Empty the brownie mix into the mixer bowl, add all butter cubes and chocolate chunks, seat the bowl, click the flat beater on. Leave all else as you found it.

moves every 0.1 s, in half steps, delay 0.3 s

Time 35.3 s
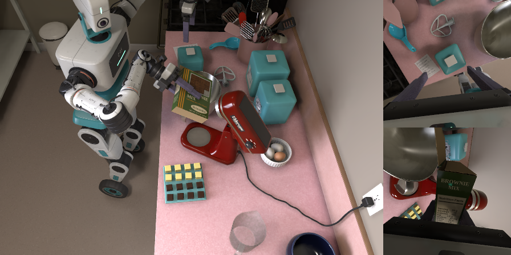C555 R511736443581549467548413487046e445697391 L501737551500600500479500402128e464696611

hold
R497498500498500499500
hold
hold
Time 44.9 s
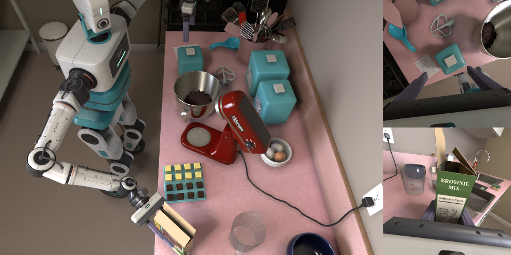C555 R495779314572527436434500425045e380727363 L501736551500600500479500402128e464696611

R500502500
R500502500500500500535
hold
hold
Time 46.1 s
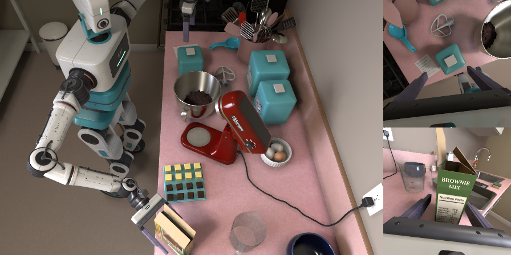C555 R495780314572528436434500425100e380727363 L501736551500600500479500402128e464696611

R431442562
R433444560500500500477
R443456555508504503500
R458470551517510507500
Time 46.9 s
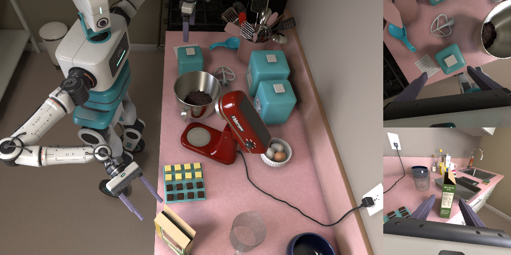C555 R471762337567536435430503429077e352727373 L501736551500600500479500402128e464696611

R520528527531518515500
R520528527531518515500
R521528525531516515500
R520528524531516515500
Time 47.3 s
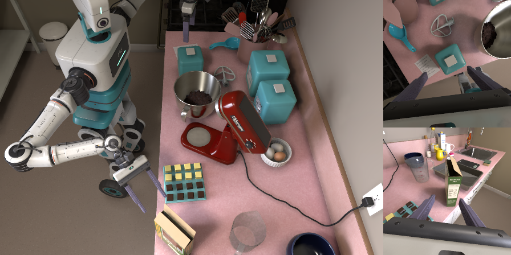C555 R474767343554557439421510439077e363726367 L501736551500600500479500402128e464696611

R520530524530516517500
R520528524528516515500
R520528524530516514500
R520528524531518515500
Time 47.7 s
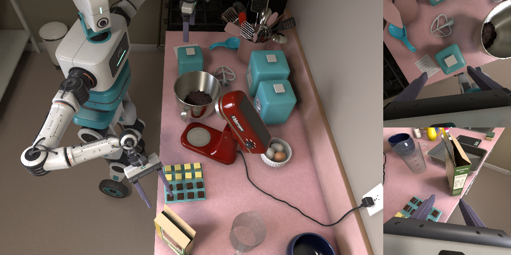C555 R478773349539576448413513453077e378724363 L501736551500600500479500402128e464695611

R523528523531518515500
R523528523531516515500
R521528522530516514500
R520526524530516514500e557494509
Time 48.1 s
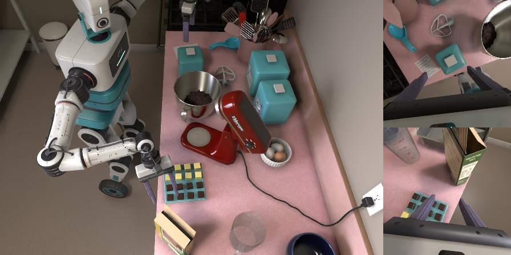C555 R483779354524590463406511468077e392722362 L501736551500600500479500402128e464695611

R521526525530516517500e558494512
R523524523528516515500e554498514
R519522518523514512500
R513514512519510508500
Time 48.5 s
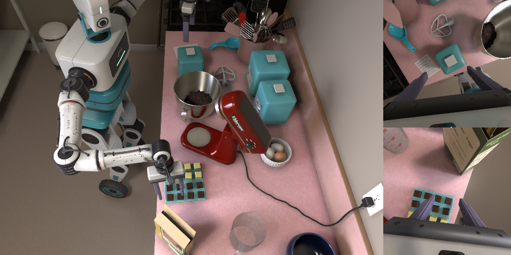C555 R487785360509598483402506482077e405721364 L501736551500600500479500402128e464695611

R507506507
R502502504503502500500
hold
R498502499500500500500
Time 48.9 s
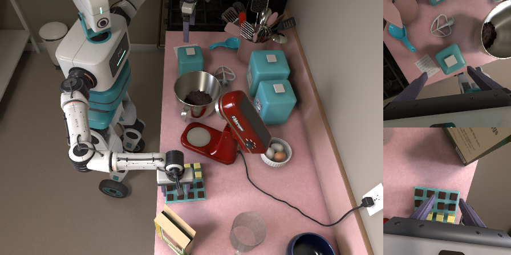C555 R491789363500600500400500491077e416721366 L501736551500600500479500402128e464696611

hold
hold
hold
hold
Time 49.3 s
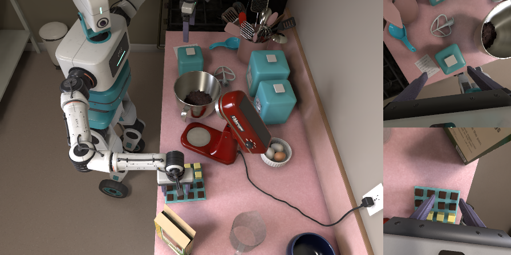C555 R491789363500600500400500492077e416722367 L501736551500600500479500402128e464696611

hold
R496514495
R493530490
R494540491
R500538497
R500524500
hold
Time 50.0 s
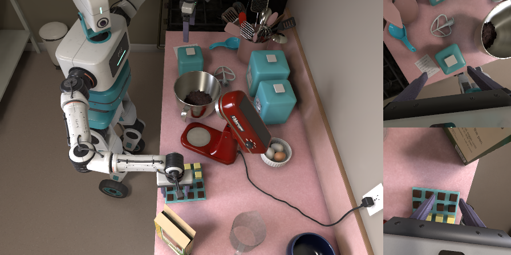C555 R490793362500600500400500492077e415723366 L501736551500600500479500402128e464696611

R500500500
R500500500500500500474
hold
hold
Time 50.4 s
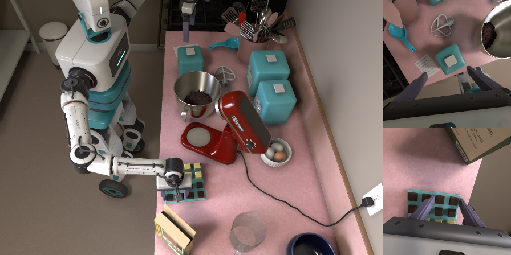C555 R490798362500600500400500492077e415725366 L501736551500600500479500402128e464696611

hold
hold
hold
hold
hold
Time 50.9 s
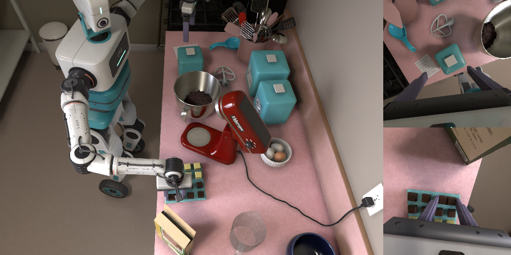C555 R490798362500600500400500492053e415725366 L501736551500600500479500402128e464696611

R500470503
R502440511
R503424534
R505422558500498500500e505470503
R507426576
R507434586
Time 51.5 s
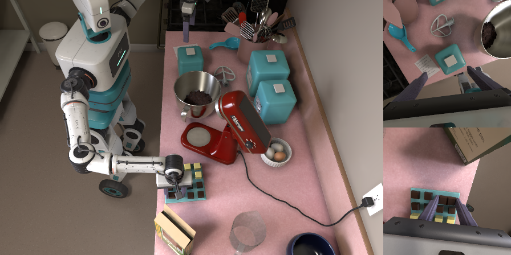C555 R490792363500600500400500492053e415723366 L501736551500600500479500402128e464696611

R509442590
R511446594
R513450595
R512454597e541470525
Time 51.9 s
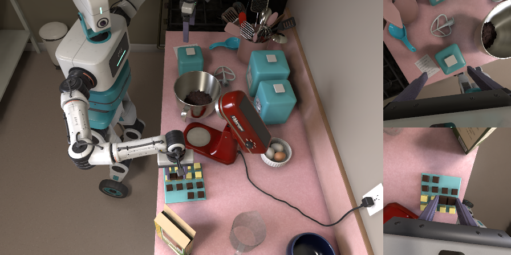C555 R492776378501600500400501491053e417717367 L501736551500600500479500402128e464696611

R513456598
R514458601
R514464601
R517466600
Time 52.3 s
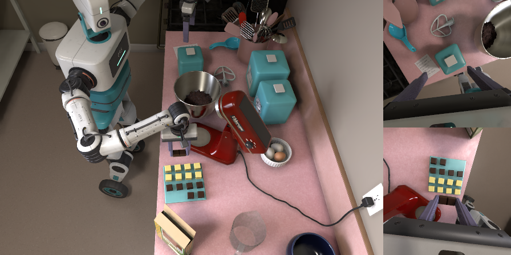C555 R494765399500600500400500491053e426712372 L501737551500600500479500402128e464696611

R517470603502498501500
R519476604
R520482606e552474562
R523488605
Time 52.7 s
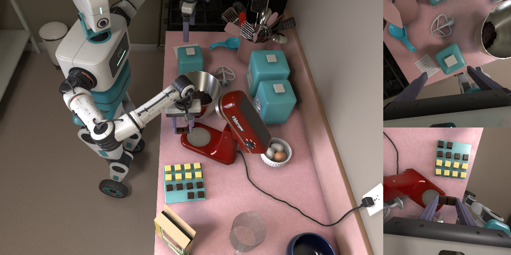C555 R497756421500600500400500491053e437707380 L501736551500600500479500402128e464696611

R523496605
R527510603
R532528597
R532546587
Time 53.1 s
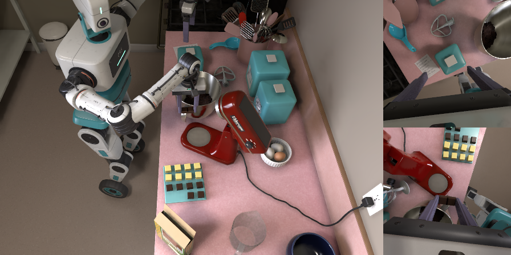C555 R502752444499600500400499490053e449702394 L501736551500600500479500402128e464696611

R531570567e530526551
R529590543
R519602521501498498500
R511604508
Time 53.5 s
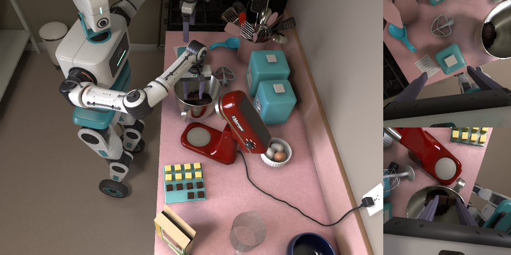C555 R508757465499600500400499490053e459704410 L501736551500600500479500402128e464696611

R504592501
R501572498
R500540500e501514498
hold
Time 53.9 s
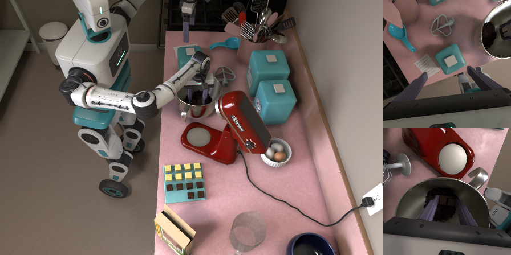C555 R512779471499600500401499489053e463714415 L501737551500600500479500402128e464695611

R500500500
hold
hold
hold
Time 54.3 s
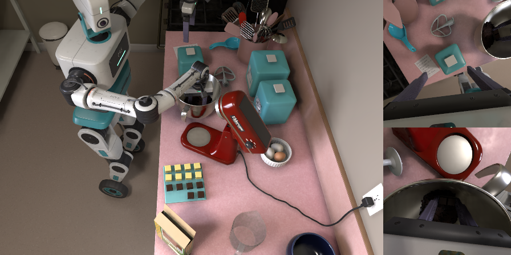C555 R512789472500600500401500489053e464718415 L501737551500600500479500402128e464696611

R500498500500500500509
hold
hold
hold
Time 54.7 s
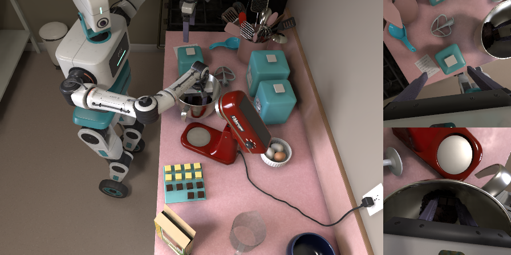C555 R512789471500600500401500489053e463718415 L501736551500600500479500402128e464696611

hold
hold
R500498500
R500474500
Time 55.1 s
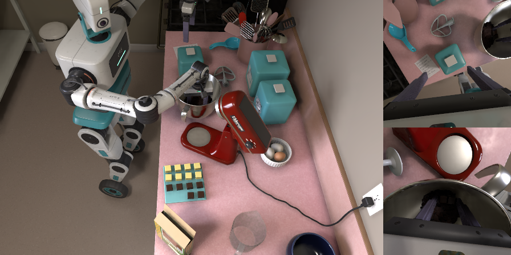C555 R512788471500600500401500489062e463718415 L501736551500600500479500402128e464696611

R500444500500500500516
R500418500
R497402498
R494398488e488444499
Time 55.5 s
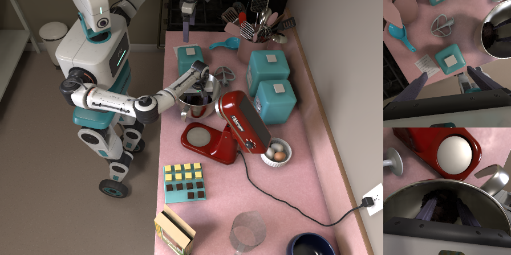C555 R512786471500600500401500489062e463717415 L501736551500600500479500402128e464696611

R490402473
R482416450500498500500
R474434430
R470456412499498502500
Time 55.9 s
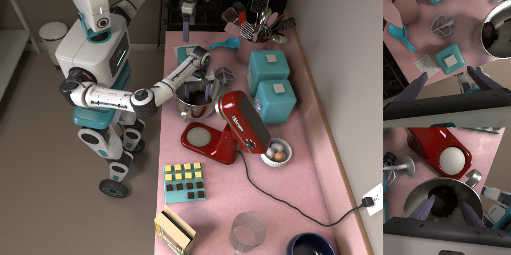C555 R512766470500600500401500489078e462707415 L501736551500600500479500402128e464696611

R467476402499498502500
R468494401
R469506399e446510424
R469518399499498502500e444512430
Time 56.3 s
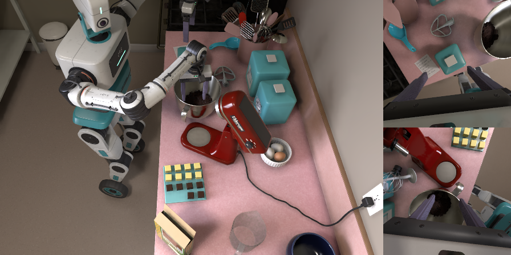C555 R507751456500600500401500488078e455701404 L501736551500600500479500402128e464696611

R471524400
R472530401499498502500
R474534403
R475540404499498502500
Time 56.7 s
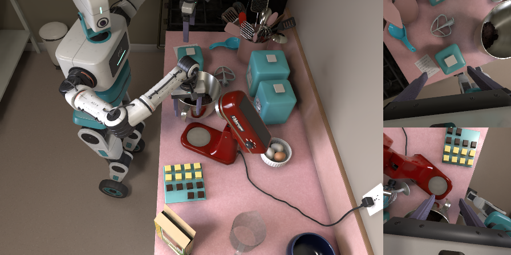C555 R500752434501600500401501487078e444703387 L501736551500600500479500402128e464695611

R477544405
R479548409500498500500
R481550410e448522470
R482556411e451522475
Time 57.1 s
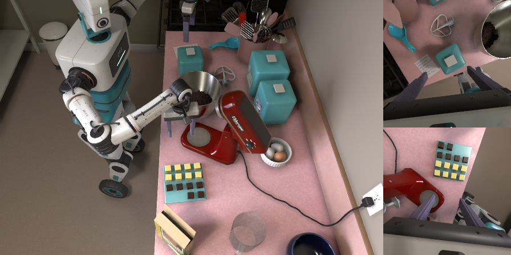C555 R494759413500600500401500485078e431710375 L501736551500600500479500402128e464696611

R487560415498498499500e460520481
R492566418
R495568420500498500500
R499564433
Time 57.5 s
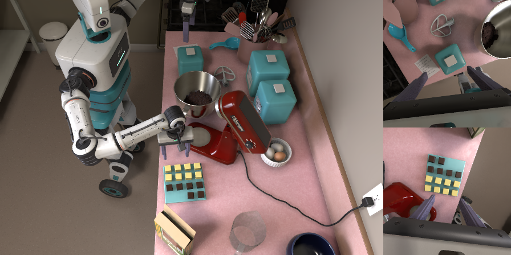C555 R490771393500600501401500484078e420716368 L501736551500600500479500402128e464696611

R502554450
R503532472497500500500
hold
hold
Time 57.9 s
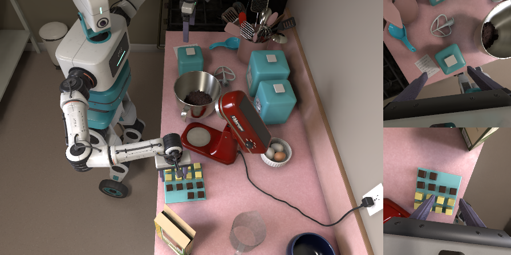C555 R488785376500600501401500483078e414721366 L501736551500600500479500402128e464696611

hold
hold
R500500500
hold
